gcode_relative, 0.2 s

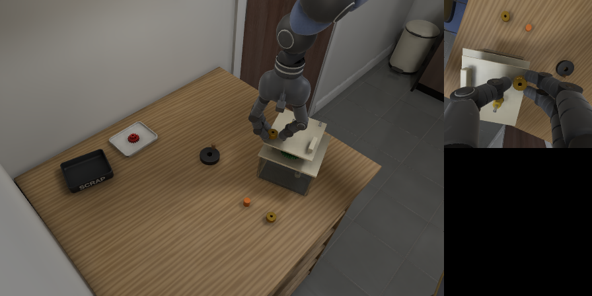R 640 -115 175, 1 1 -100, 93 37 1, 21, tips 0 -22 176, 15 20 178, -15 21 178. Base. Camera 386 428 754, 41 -53 -74, -77 -63 3

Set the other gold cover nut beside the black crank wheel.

G91 G1 X0.0 Y0.4 Z-0.8 A0.0 B0.1 C5.6 S14.4
M100 (thumb) 0.0 1.0 0.0
M100 (index) 0.0 -2.4 0.0
M100 (middle) 0.0 4.3 0.1
